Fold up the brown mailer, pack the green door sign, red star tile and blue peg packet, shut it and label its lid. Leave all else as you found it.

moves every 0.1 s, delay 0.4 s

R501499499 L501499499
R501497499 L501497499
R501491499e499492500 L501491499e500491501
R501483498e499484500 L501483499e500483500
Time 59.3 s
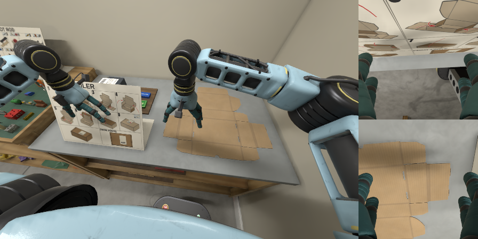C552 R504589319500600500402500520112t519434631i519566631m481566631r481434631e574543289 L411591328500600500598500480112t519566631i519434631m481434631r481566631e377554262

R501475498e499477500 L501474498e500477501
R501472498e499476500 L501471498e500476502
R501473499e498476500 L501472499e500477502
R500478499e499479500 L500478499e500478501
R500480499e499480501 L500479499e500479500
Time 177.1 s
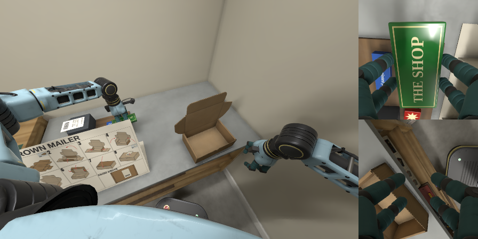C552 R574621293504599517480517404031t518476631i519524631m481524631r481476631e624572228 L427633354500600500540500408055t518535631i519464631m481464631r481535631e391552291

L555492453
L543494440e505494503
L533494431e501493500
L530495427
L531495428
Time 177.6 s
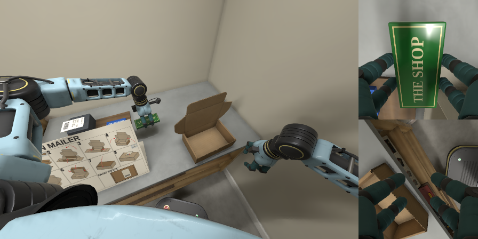C552 R574621293504599517480517404031t518476631i519524631m481524631r481476631e624571228 L460630349499600500540500408055t518535631i519464631m481464631r481535631e404550302

L536496433
L548499450e542499522
L562502469
L572505488
L575506501
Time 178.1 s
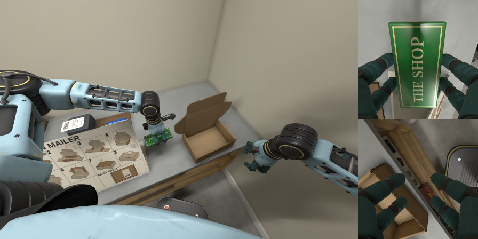C552 R574621293504599517480517404031t518476631i519524631m481524631r481476631e624571228 L477627320500600501540501408055t518535631i519464631m481464631r481535631e406547304

L572507517
L567508530e563512504
L562508542
L557511546
L545524543
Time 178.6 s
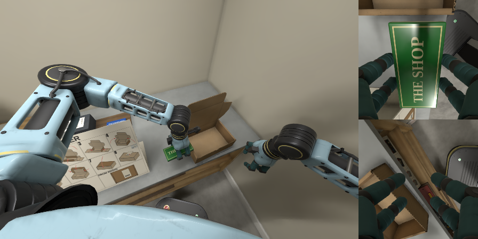C552 R574622293504599517480517404031t518476631i519524631m481524631r481476631e624572228 L503629307499600500540500408055t518535631i519464631m481464631r481535631e432550314

L530539536
L514545523
L504543512
L499540504e511521491
L498538501
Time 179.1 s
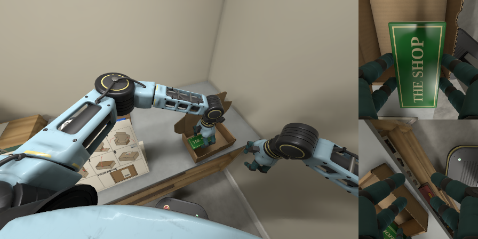C552 R574620293504599517480517404031t518476631i519524631m481524631r481476631e624571228 L531634323499600499540499408055t518535631i519464631m481464631r481535631e459556313

L498528500
L498518500
L498511501
L498508500
L498505500
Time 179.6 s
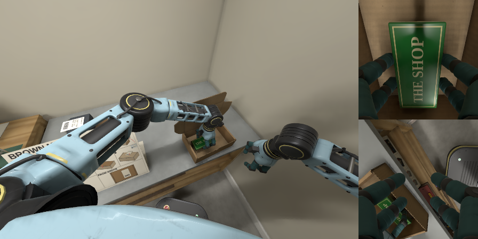C552 R574621293504598517480517404031t518476631i519524631m481524631r481476631e624572228 L535653329500600499540499408055t518535631i519464631m481464631r481535631e468569308

hold
hold
hold
hold
hold
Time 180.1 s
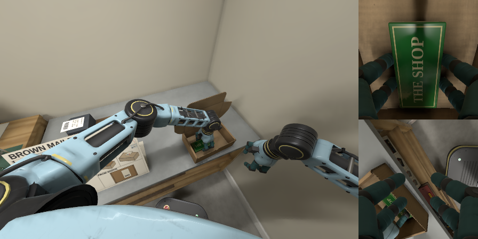C552 R574621293504599517480517404031t518476631i519524631m481524631r481476631e624572228 L535659329500600500540500408055t518535631i519464631m481464631r481535631e469572306

L498499499
L497499499
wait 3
Lt500492499i500513498m500513498r500487498
Lt500497500i500504500m500505500r500496500
L499498499t500501500i500499500m500499500r500501500
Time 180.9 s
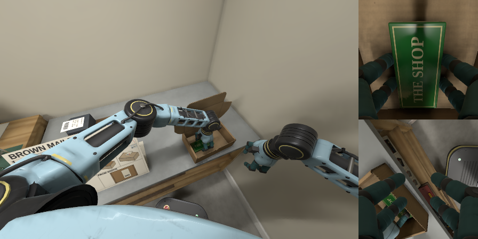C552 R574621293504599517480517404031t518476631i519524631m481524631r481476631e624572228 L535660329500600500540500408055t518535631i519464631m481464631r481535631e469572306

Lt500503500i500497500m500497500r500503500
L499497500t500505500i500495500m500495500r500505500
L499496500t500509500i500492500m500492500r500508500
L499492499t500507500i500495500m500494500r500506500
L498486499t500504500m500497500
L498475499
L499466499
L499460499e492476508
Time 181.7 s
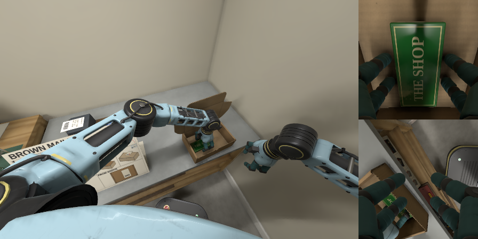C552 R574621293504599517480517404031t518476631i519524631m481524631r481476631e624571228 L535659330500600500540500408070t518542631i519457631m481458631r481542631e469572306

L497458497e490475508
L488456489e479471510
L476455478500501500500
L461465464
L449478454499502501500
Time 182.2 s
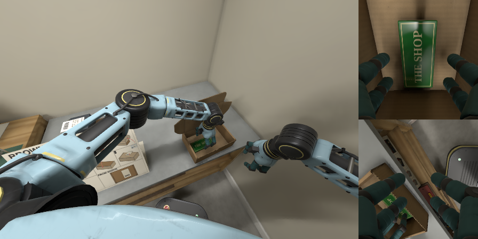C552 R574621293504599517480517404031t518476631i519524631m481524631r481476631e624572228 L535646329500600500540500408073t518545631i519456631m481456631r481544631e465566309

Re500501501 L441488451e446483504
L436491455498502501500e445486499
L431493468498502501500e438486494
Re499502501 L426494482498502501500
L424495498
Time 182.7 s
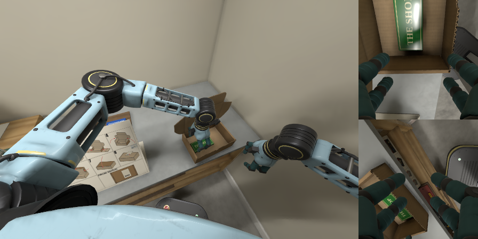C552 R574621293503599517480517404031t518476631i519524631m481524631r481476631e624572228 L521631317501600502539501408073t518545631i519456631m481456631r481544631e449554314

L426497513499502501500
L439499535e448497474
L452502554e467498481
L463504566499501502500e486501491
L467505571e495501497
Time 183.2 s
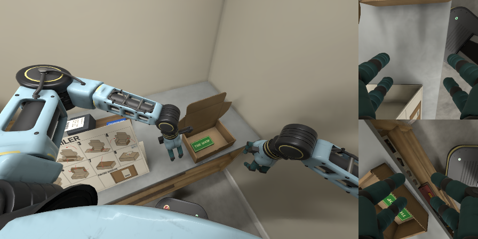C552 R574621293503599517480517404031t518476631i519524631m481524631r481476631e624571228 L490628308502600501536500407073t518545631i519456631m481456631r481544631e420548311

L466505571500501501500
L461505567
L450506555501501500500
L438508541
L428509529502501501500e478505483
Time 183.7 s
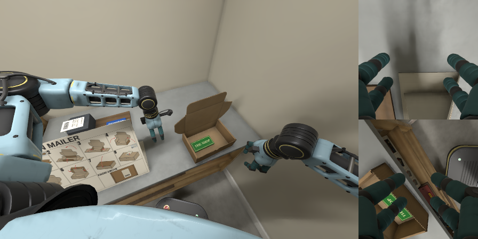C552 R574621293504599517480517404031t518476631i519524631m481524631r481476631e624572228 L471628333501600499534499406073t518545631i519456631m481456631r481544631e405547303

L424509521502501501500e478504482
L422506519e480503483
L422504518e484504485
L423501519
L424501519
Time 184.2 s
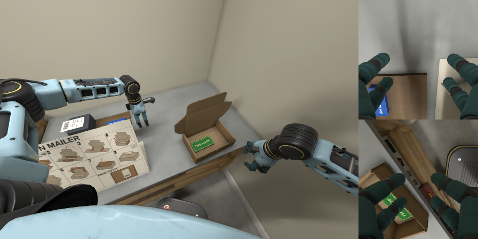C552 R574621293504598517480517404031t518476631i519524631m481524631r481476631e624572228 L446632354501600499533499405073t518545631i519456631m481456631r481544631e400550300

L428505518
L436511515
L457510509
hold
L495501501
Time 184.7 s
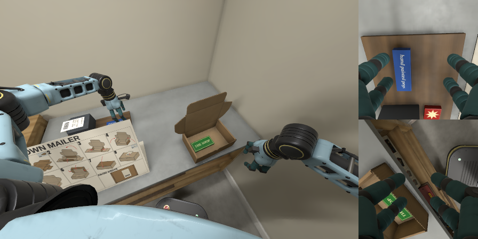C552 R574621293504599517480517404031t518476631i519524631m481524631r481476631e624572228 L412633363501600500532499405073t518545631i519456631m481456631r481544631e393552293

hold
hold
L501514499t500495500i500504500m500504500r500495500
L501528499
L501539499t500495500i500504500m500505500r500495500e514515512
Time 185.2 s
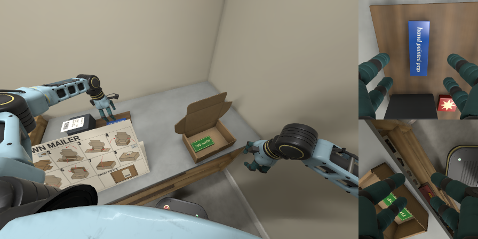C552 R574621293504599517480517404031t518476631i519524631m481524631r481476631e625572228 L398636367501600500532500405073t518545631i519456631m481456631r481544631e395555294

L501539499t500495500i500504500m500505500r500495500
L501533499i500505500
L501526498m500504500r500496500
L500519498t500494499i500510499m500510499r500490499
L500515499t500499500i500501500m500501500r500499500
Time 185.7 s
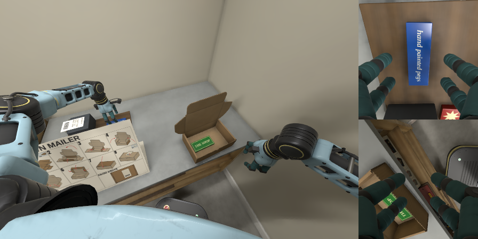C552 R574621293504599517480517404031t518476631i519524631m481524631r481476631e625572228 L398646367500600500532500405064t518539631i519459631m481460631r481539631e397559296

L500509499t500501500r500502500
hold
hold
Lm500497500
Li500498500m500497500r500503500
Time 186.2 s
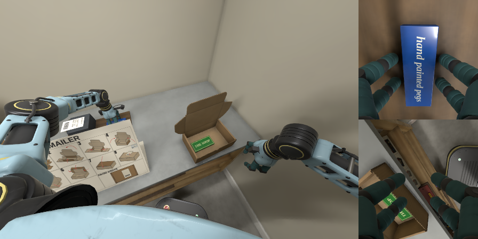C552 R574621293504598517480517404031t518476631i519524631m481524631r481476631e624572228 L398657367500600500532500405052t518534631i519466631m481467631r481533631e402565299

Lt500494500i500505500m500505500r500495500
Lt500488500i500512500m500512500r500488500
Lt500488500
Lt500490500i500512500m500512500r500488500
Lt500497500i500506499m500505499r500495499
Lt500494498i500513496m500510497r500490497
Lt500491497i500518494m500516495r500484495
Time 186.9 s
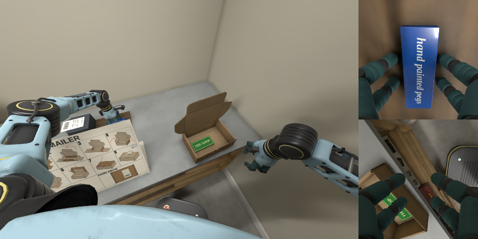C552 R574621293504599517480517404031t518476631i519524631m481524631r481476631e624572228 L398657367500600500532500405046t518530631i519468631m481468631r481532631e402565300

Lt500490497r500485496
Li500516495m500514496
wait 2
L500489499
L500475499
L500457499
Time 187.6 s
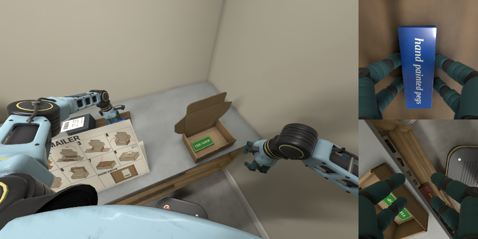C552 R574621293504599517480517404031t518476631i519524631m481524631r481476631e624572228 L398657367500600500532500405035t518525631i519474631m481475631r481526631e402565300

L503447497
L518445493
L536452489499499500500e488475491
L556470485499498500500
L569486481499498500500
L576496479499497500500
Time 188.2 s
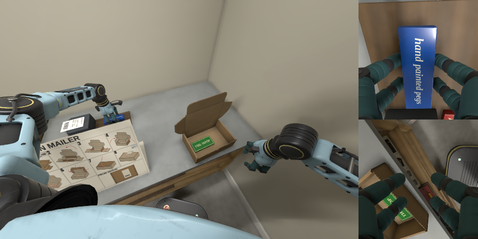C552 R574621292504599517480517404031t518476631i519524631m481524631r481476631e625572227 L399645367500600501532501405035t518525631i519474631m481475631r481526631e397559296

Re500501501 L578498478e513495513
L579496479499497499500e519495518
L578493478500497499500e522495520
L577491476500497499500e526494521
L574491471500497499500
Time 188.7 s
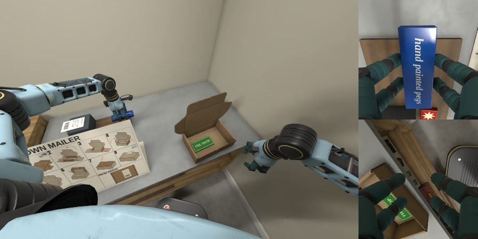C552 R574621293504599517480517404031t518476631i519524631m481524631r481476631e624572228 L422633361499600501535501406035t518525631i519474631m481475631r481526631e394552294

L563492458
L551492443
L540494432e504494502
L534494427499500500500
L532495426
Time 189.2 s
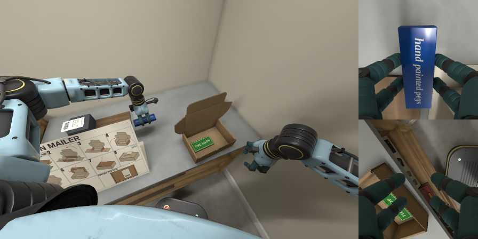C552 R574621293504599517480517404031t518476631i519524631m481524631r481476631e624571228 L456631351499600501539501408035t518525631i519474631m481475631r481526631e403549302

L535496428
L547499443e536501520
L561501461e558502527
L572504481e572505526
Re500500500 L577505497e575508520
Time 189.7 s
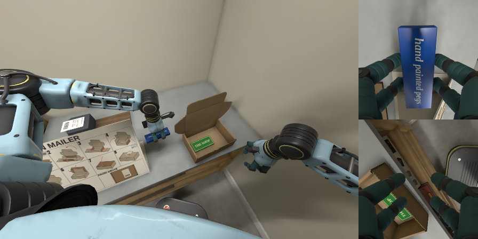C552 R574621293504599517480517404031t518476631i519524631m481524631r481476631e624571228 L476628323499600501540501408035t518525631i519474631m481475631r481526631e406547304

L575507514e570514512
L571507529e566514505
L565509540e563516499
Re500502501 L560512546e559519493
L548525544e552526489
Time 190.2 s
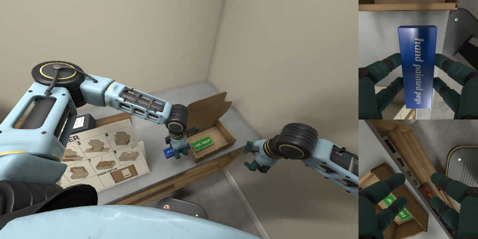C552 R574620293504599517480517404031t518476631i519524631m481524631r481476631e624571228 L502628307498600500540501408035t518525631i519474631m481475631r481526631e431547314

L533538536e541531486
L517542522e529529488
L506537510502500498500
L500531503
L499528501
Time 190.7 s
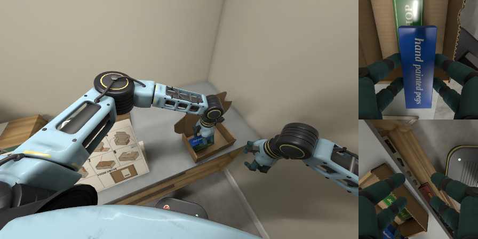C552 R574620293504598517480517404031t518476631i519524631m481524631r481476631e624571228 L530634324498600499540500408035t518525631i519474631m481475631r481526631e459556313

L499522500
L499515499
L499509499
L499507499
hold
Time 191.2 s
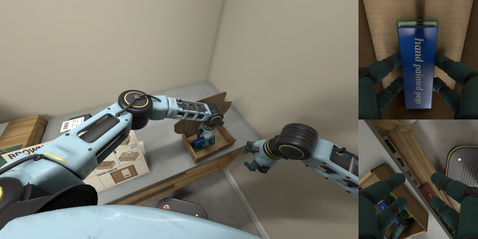C552 R574621293504598517480517404031t518476631i519524631m481524631r481476631e624571228 L535650330499600499540500408035t518525631i519474631m481475631r481526631e467567308

hold
L499500499
hold
hold
Lt500495498i500508498m500507498r500493498
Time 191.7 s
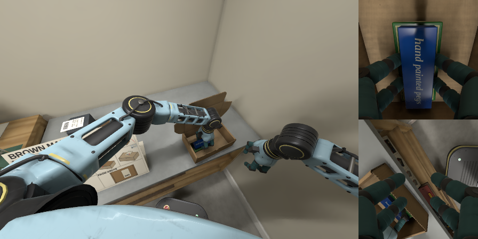C552 R574621293504599517480517404031t518476631i519524631m481524631r481476631e624571228 L535656330499600500540500408035t518525631i519474631m481475631r481526631e468570307

L499499499t500501500i500500501m500501500r500501500
L499498499t500502500i500498500m500498500r500502500
Lt500504500i500496500m500496500r500504500
L498497500t500510500i500490499m500489500r500510500
L498496500t500517500i500483500m500483500r500517500
L499492499t500513500i500487500m500486500r500513500
L499484499
L499468499t500502500
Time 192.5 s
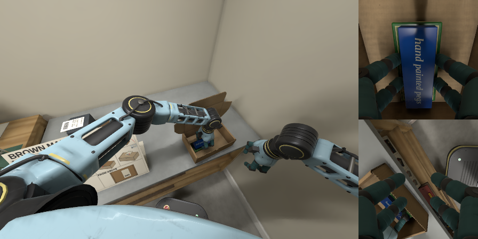C552 R574621293504599517480517404031t518476631i519524631m481524631r481476631e624571228 L535656329500600500540500408040t518528631i519472631m481473631r481528631e468570307

L497452498500502500500e491472510
L491446492500512500500e483466512
L483450485500524500500
L474465477499537501500
L468480471499547501500
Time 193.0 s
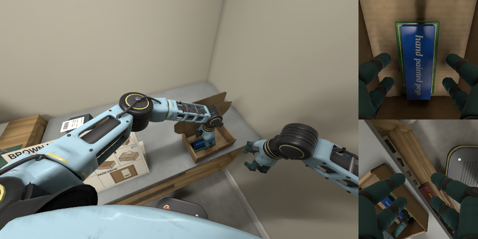C552 R574621293504599517480517404031t518476631i519524631m481524631r481476631e624571228 L535650330500600500540500408070t518543631i519457631m481457631r481543631e466567309

L466490468499552501500e467487506
L464494467499554501500
L463495467499554501500
L460495468499553501500
L450495473499551501500e456489498
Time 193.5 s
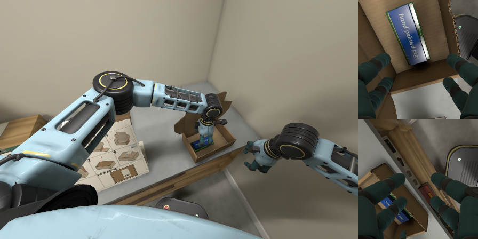C552 R574620293503599517480517404031t518476631i519524631m481524631r481476631e624571228 L528631323500600501501501400071t518543631i519457631m481457631r481543631e454554314

Re499500501 L439494480499547501500
L429494489499540501500e435487486
L426496500499532501500
L434497522499522501500
L445500542499514501500
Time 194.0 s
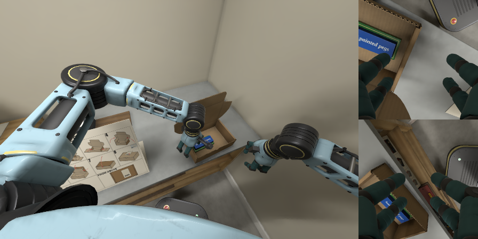C552 R574621293503599517480517404031t518476631i519524631m481524631r481476631e624571228 L510629309501600501428501431071t518543631i519457631m481457631r481543631e438550315

L456502558
L464504567e487500492
L468505570
L467504570
L458505562501500501500
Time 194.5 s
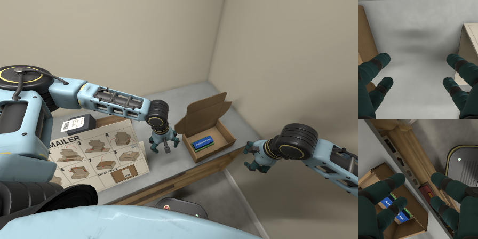C552 R574621293504598517480517404031t518476631i519524631m481524631r481476631e625571228 L482627314502600500404502471071t518543631i519457631m481456631r481543631e410546306

L447506552
L436508537e482506488
L428509525e477505483
L423508513e472504477
L422507504e471504473
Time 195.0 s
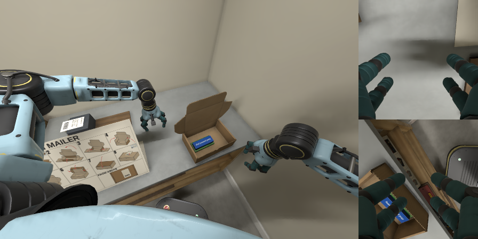C552 R574621293504599517480517404031t518476631i519524631m481524631r481476631e624571228 L466629344501600499404501473071t518543631i519457631m481456631r481543631e406548304

L423504492e468504467
L425501483e467504462
L426499476e468504457
L426499473
L427499472
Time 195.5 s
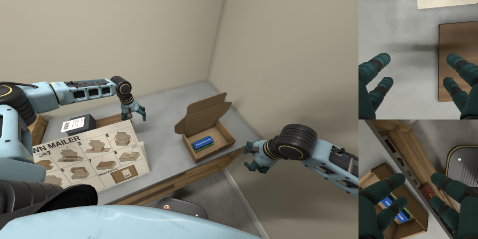C552 R574621293504599517480517404031t518476631i519524631m481524631r481476631e624571228 L436633355501600500404501473071t518543631i519457631m481456631r481543631e395551295

L427499473
L427499473
L428500473
L432506474
L440512477
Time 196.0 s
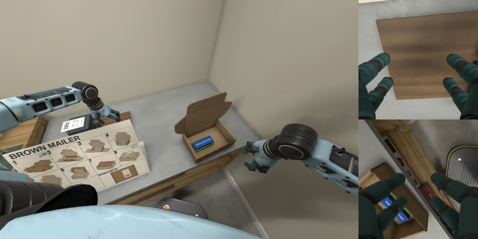C552 R574621293504598517480517404031t518476631i519524631m481524631r481476631e625571228 L403633346501600501404501473071t518543631i519457631m481456631r481543631e382553276

L460511484
hold
hold
hold
hold
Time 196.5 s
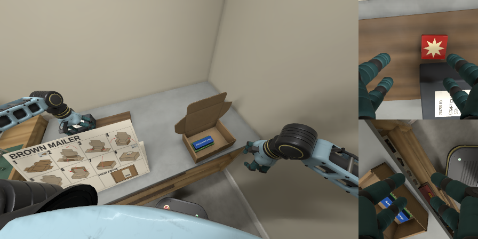C552 R574621293504598517480517404031t518476631i519524631m481524631r481476631e625572228 L372635335501600500404501473071t518543631i519457631m481456631r481543631e377555263

hold
L500499499
L500507499
L500520500
L500533500500500501500
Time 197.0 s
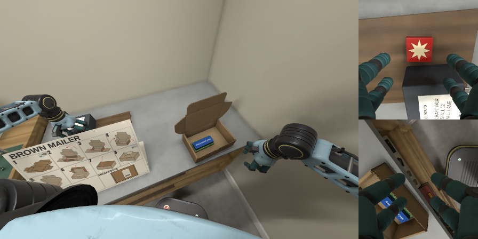C552 R574621293504599517480517404031t518476631i519524631m481524631r481476631e625572228 L367637333500600500404500473071t518543631i519457631m481456631r481543631e377555262

L500538500
L501536499
L501529498
L501522498
L500516499
L500511499
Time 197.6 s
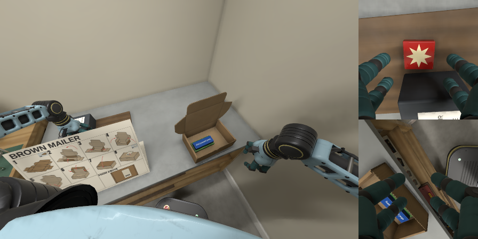C552 R574621293504599517480517404031t518476631i519524631m481524631r481476631e625572228 L366647334500600500404500473071t518543631i519457631m481456631r481543631e378555267

hold
hold
hold
hold
hold
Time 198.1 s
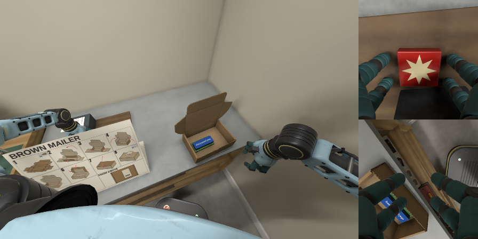C552 R574621293504598517480517404031t518476631i519524631m481524631r481476631e625572228 L366657334500600500404500473071t518543631i519457631m481456631r481543631e380557273

L502499499
L503499499
hold
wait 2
Lt500493500i500506500m500506500r500494500
Lt500487500i500512500m500512500r500488500
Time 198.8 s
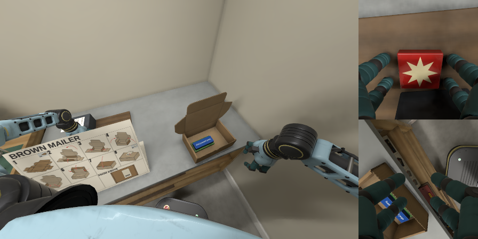C552 R574621293504599517480517404031t518476631i519524631m481524631r481476631e625572228 L367658333500600500404500473071t518543631i519457631m481456631r481543631e380557273

Lt500488500i500512500m500512500r500488500
Lt500493500i500512500m500512500r500489500
Lt500501500i500499500m500501500r500499500
L500500499t500496499i500507499m500506499r500494499
Lt500491499i500513498m500512498r500487498
Lt500488498i500519497m500518497r500482497
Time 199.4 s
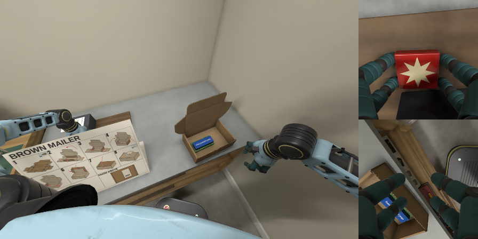C552 R574621293504599517480517404031t518476631i519524631m481524631r481476631e625572228 L367657334500600500404500473053t518533631i519464631m481466631r481534631e380557273

hold
Li500519496m500518496
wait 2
L499488499500500500500
L499475499
L499459499500500499500
L502450500
L515447504
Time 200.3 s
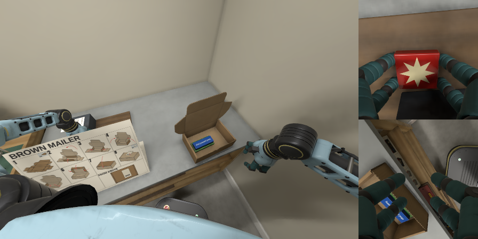C552 R574621293504599517480517404031t518476631i519524631m481524631r481476631e624572228 L367658334500600500404500473050t518531631i519465631m481467631r481532631e380557273

L531452510500499500500
L550468517
L564484522499498500500
L572496525
L573499525500498500500
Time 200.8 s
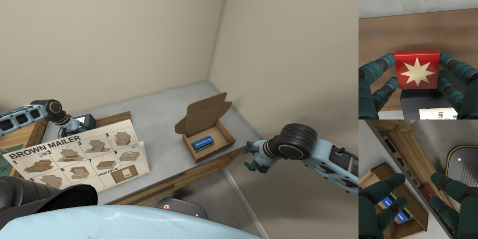C552 R574621293504599517480517404031t518476631i519524631m481524631r481476631e625572228 L368641334500600500404501473050t518531631i519466631m481467631r481533631e377555264

L573500525500498499500
L573500524501498499500e521498542
L574500524501498499500e525496544
L574499524501498499500
L574498518500498500500
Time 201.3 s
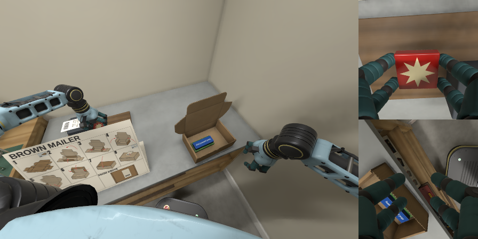C552 R574621293504599517480517404031t518476631i519524631m481524631r481476631e625572228 L395633344500600500405499470050t518531631i519466631m481467631r481533631e380554272

L575496511500497499500
L575494499500497499500
L575491489501496499500
L572490478501496500500e526495522
L567491468500497499500e523494518
